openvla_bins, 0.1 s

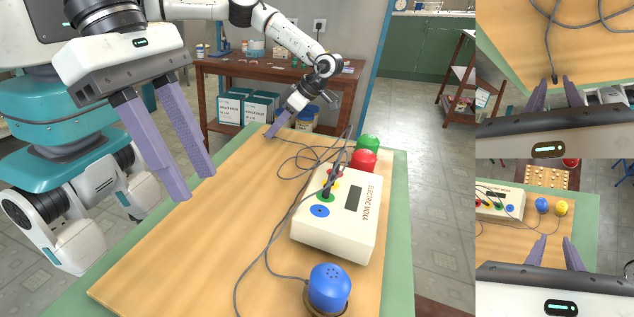R -54 23 324, 39 87 30, -47 47 -75, 40. L 110 -87 874, -48 59 65, -46 46 -76, 40. Base. Camera 1204, -1 -85 -53

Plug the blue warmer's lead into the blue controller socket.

128 128 128 128 128 128 80 128 129 129 128 128 128 79 128 128 128
